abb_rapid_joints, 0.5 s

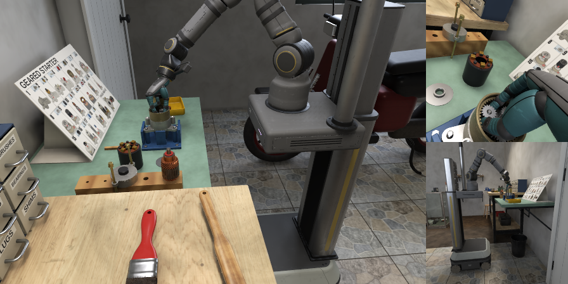R joints 44 32 33 111 43 32 -72, 490 12 935, -15 30 -94, 89 45 0, 6, tips 13 25 104, 13 52 106, 6 38 53. Torso joints 578. Base. Camera 406 919 1379, -8 -84 -53, -100 10 0
MoveAbsJ [43.8,31.6,32.7,110.7,42.7,32.5,-72.3], vmax, fine, tool0;
g_MoveTo 6.5;
Set_thumb [13.5,25.5,104.2];
Set_index [13.2,51.5,105.6];
Set_middle [5.9,37.5,53.2];
Set_torso [578.3];
Set_base [0.0,0.0,0.0];

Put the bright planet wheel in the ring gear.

MoveAbsJ [43.8,31.7,32.7,110.7,42.6,32.4,-72.2], vmax, fine, tool0;
g_MoveTo 9.5;
Set_thumb [13.4,23.4,104.2];
Set_index [13.1,54.1,105.9];
Set_middle [5.8,37.6,53.2];
